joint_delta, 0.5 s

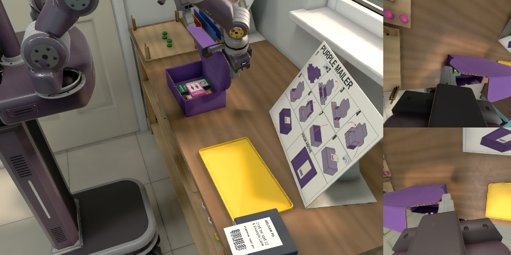R joints 5 41 28 65 30 44 -29, 574 -153 185, 13 34 -93, 6 -94 -33, 0. L joints 15 48 10 80 32 43 -37, 555 236 187, 14 -34 -93, 1 -94 35, 0. Torso joints 733. Base. Camera 179 -1038 793, 20 74 -65, 95 -31 -7

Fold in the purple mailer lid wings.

R500502499498500501501500 L493508497490499497508500
